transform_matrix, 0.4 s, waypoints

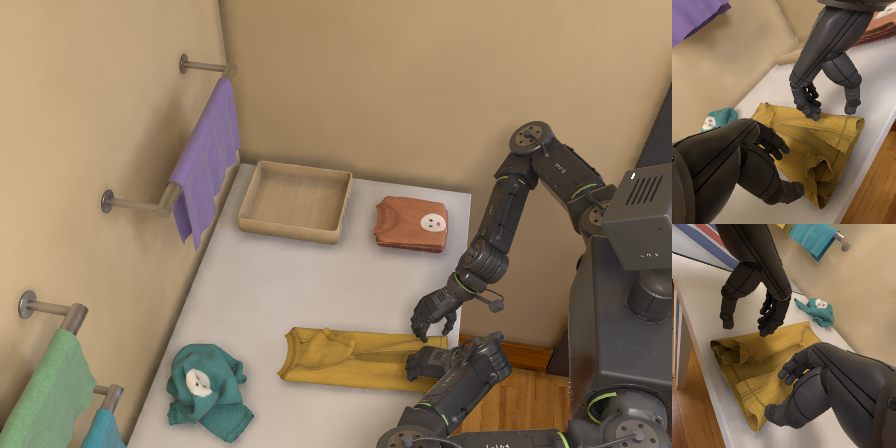R 351 -143 847, -2 8 -100, 87 49 2, 34, tips 13 16 104, 17 63 105, 3 63 105, -10 63 102, -23 65 92. L 348 -44 856, 0 -9 -100, -94 33 -3, 38, tips 13 -14 105, 18 -65 105, 3 -65 105, -10 -65 102, -24 -67 92. Base. Camera 395 707 2121, 13 -65 -75, -98 -19 0
right matrix: -0.486 0.874 -0.018 0.351 0.870 0.486 0.081 -0.143 0.079 0.024 -0.997 0.847; gripper: 0.034; thumb: 0.013 0.016 0.104; index: 0.017 0.063 0.105; middle: 0.003 0.063 0.105; ring: -0.010 0.063 0.102; little: -0.023 0.065 0.092
left matrix: -0.335 -0.942 0.002 0.348 -0.939 0.334 -0.085 -0.044 0.080 -0.030 -0.996 0.856; gripper: 0.038; thumb: 0.013 -0.014 0.105; index: 0.018 -0.065 0.105; middle: 0.003 -0.065 0.105; ring: -0.010 -0.065 0.102; little: -0.024 -0.067 0.092
base: 0.000 0.000 0.000

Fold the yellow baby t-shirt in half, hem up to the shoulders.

right matrix: -0.429 0.903 -0.009 0.351 0.899 0.428 0.095 -0.141 0.089 0.033 -0.995 0.819; index: 0.017 0.064 0.105; middle: 0.004 0.063 0.105
left matrix: -0.252 -0.968 0.010 0.343 -0.963 0.250 -0.099 -0.049 0.093 -0.035 -0.995 0.820; little: -0.023 -0.067 0.092
